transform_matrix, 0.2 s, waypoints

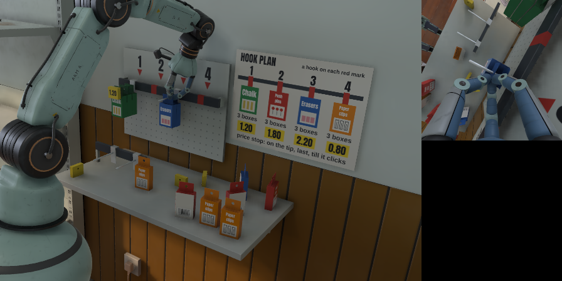R 518 14 294, -1 36 -93, 100 0 -1, 0, tips 0 -10 147, 7 4 146, -6 4 147. Base. Camera -575 -799 626, 81 48 -34, 53 -85 6
matrix: 0.003 1.000 -0.007 0.518 0.934 0.000 0.358 0.014 0.358 -0.007 -0.934 0.294; gripper: 0.000; thumb: 0.000 -0.010 0.147; index: 0.007 0.004 0.146; middle: -0.006 0.004 0.147
base: 0.000 0.000 0.000

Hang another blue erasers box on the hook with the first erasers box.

matrix: 0.002 1.000 -0.007 0.517 0.936 0.001 0.351 0.013 0.351 -0.007 -0.936 0.295; gripper: 0.007; thumb: 0.000 -0.013 0.147; index: 0.010 0.006 0.146; middle: -0.010 0.006 0.147
